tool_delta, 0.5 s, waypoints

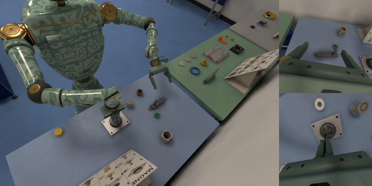R -66 734 337, 0 100 0, 84 0 54, 5. L 223 695 557, 42 57 -71, -86 0 -51, 110. Base. Camera 855, 9 82 56, 99 -10 0

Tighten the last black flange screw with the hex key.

R501502487500500462495 L500500500 B500500500
